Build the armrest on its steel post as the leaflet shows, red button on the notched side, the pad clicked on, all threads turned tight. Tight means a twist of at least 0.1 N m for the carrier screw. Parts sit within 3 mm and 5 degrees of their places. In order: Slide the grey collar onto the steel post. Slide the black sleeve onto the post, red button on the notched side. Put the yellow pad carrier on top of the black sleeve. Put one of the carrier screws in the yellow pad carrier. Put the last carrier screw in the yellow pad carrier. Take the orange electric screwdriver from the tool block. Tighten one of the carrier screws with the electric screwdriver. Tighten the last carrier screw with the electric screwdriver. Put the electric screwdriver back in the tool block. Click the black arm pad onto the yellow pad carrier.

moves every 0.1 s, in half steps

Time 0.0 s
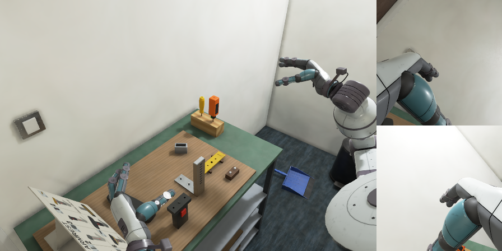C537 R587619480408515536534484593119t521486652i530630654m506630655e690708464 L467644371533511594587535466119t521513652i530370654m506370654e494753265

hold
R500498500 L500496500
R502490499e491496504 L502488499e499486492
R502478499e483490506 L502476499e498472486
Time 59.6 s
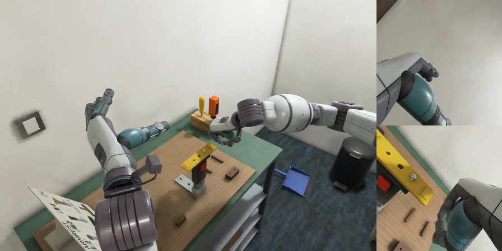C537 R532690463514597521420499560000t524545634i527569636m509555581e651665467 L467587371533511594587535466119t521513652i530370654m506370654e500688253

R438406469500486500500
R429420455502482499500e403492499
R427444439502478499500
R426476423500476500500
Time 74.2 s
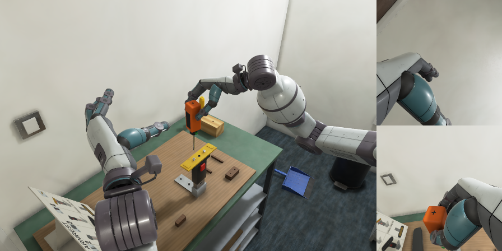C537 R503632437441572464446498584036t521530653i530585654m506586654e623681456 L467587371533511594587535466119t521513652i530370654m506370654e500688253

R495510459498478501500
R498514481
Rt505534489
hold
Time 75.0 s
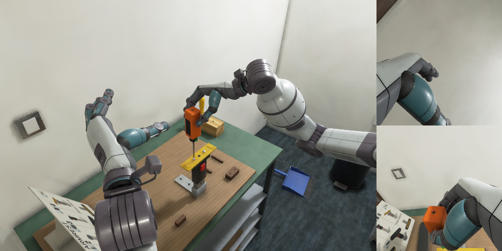C537 R503636434443572460441498581036t522530653i530585654m506586654e624684455 L467587371533511594587535466119t521513652i530370654m506370654e500688253

R501504502
R502504499
R502504499
hold
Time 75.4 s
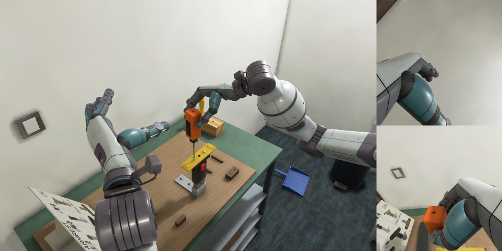C537 R503637434443572460441498581036t522530653i530585654m506586654e625685454 L467587371533511594587535466119t521513652i530370654m506370654e500688253

hold
R500500500
R500504500
R500508500
R500508500
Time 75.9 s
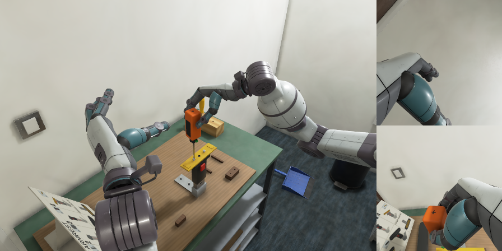C537 R503637434443571460441498581035t522530653i530585654m506586654e626685454 L467587371533511594587535466119t521513652i530370654m506370654e500688253

R500510500
hold
hold
R497510499
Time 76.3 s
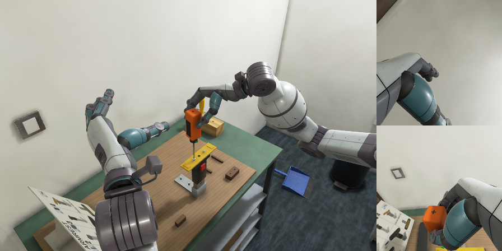C537 R503638434442571460441498581035t523530653i530585654m506586654e626685454 L468587371533511594587535466119t521513652i530370654m506370654e500688253

hold
hold
hold
R497510499499502498500
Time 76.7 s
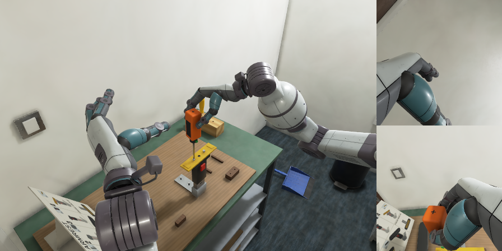C537 R503638434442571460441498581035t523530653i530585654m506586654e626685454 L468587371533511594587535466119t521513652i530370654m506370654e500688253

hold
Rt502534489
hold
hold
